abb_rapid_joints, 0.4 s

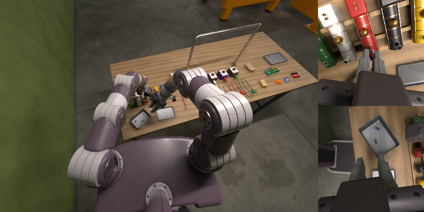R joints -10 22 78 51 50 43 -134, 400 -11 196, -12 51 -85, 98 22 -1, 28. L joints -17 88 -1 56 0 34 0, 563 34 83, 6 -2 -100, -29 -96 0, 9. Torso joints 900. Camera 8 -8 957, 47 -6 -88, -12 -99 0
T_ROB_R: MoveAbsJ [-10.0,21.9,78.5,50.7,50.1,43.0,-134.2], vmax, fine, tool0;
T_ROB_R: g_MoveTo 27.7;
T_ROB_L: MoveAbsJ [-17.1,88.2,-1.3,56.0,0.0,33.5,0.0], vmax, fine, tool0;
T_ROB_L: g_MoveTo 9.5;
Set_torso [899.9];

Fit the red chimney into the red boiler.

T_ROB_R: MoveAbsJ [-10.1,22.0,78.4,50.6,50.1,43.0,-134.1], vmax, fine, tool0;
T_ROB_L: MoveAbsJ [-17.1,88.9,-1.5,55.3,0.0,33.7,0.0], vmax, fine, tool0;
T_ROB_L: g_MoveTo 0.1;
